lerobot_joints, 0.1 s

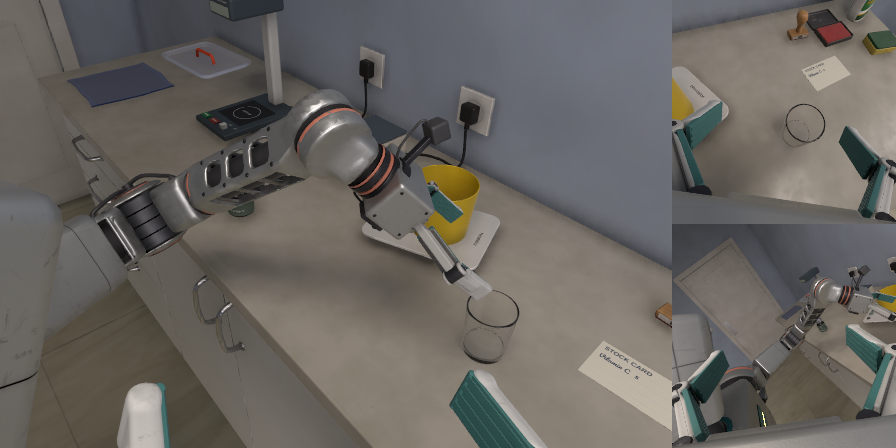R joints 88 30 -1 143 -113 96 33, 326 -92 1323, 30 95 -7, 87 -31 -38, 144. L joints 88 31 -51 100 -145 98 -8, 716 104 1059, 58 -43 -70, -60 -80 0, 144. Torso joints 200. Camera 246 -198 1520, 49 62 -61, 78 -63 -1
{"right_j1.pos": 87.6, "right_j2.pos": 29.8, "right_j3.pos": -1.3, "right_j4.pos": 142.7, "right_j5.pos": -112.7, "right_j6.pos": 95.8, "right_j7.pos": 33.0, "right_grip.pos": 100, "left_j1.pos": 87.7, "left_j2.pos": 30.7, "left_j3.pos": -50.9, "left_j4.pos": 99.7, "left_j5.pos": -145.3, "left_j6.pos": 97.5, "left_j7.pos": -8.0, "left_grip.pos": 100, "t1.pos": 199.7}

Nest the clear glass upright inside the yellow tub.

{"right_j1.pos": 87.7, "right_j2.pos": 29.8, "right_j3.pos": -1.3, "right_j4.pos": 142.7, "right_j5.pos": -112.8, "right_j6.pos": 95.8, "right_j7.pos": 33.1, "right_grip.pos": 100, "left_j1.pos": 88.3, "left_j2.pos": 28.4, "left_j3.pos": -51.8, "left_j4.pos": 100.7, "left_j5.pos": -144.4, "left_j6.pos": 98.4, "left_j7.pos": -8.0, "left_grip.pos": 100, "t1.pos": 199.6}
